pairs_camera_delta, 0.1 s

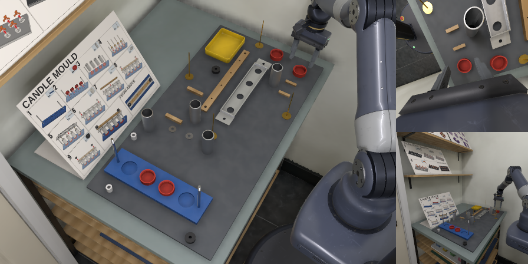R 346 -242 1464, -15 71 69, -81 -49 32, 60. Base. Camera 1166, 1 -56 -83

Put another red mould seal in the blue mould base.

position x=+12 y=+2 z=+29 rotation rx=-0.1 ry=+1.5 rz=+3.2 | base forward=+0 left=+0 turn_left=+0.0
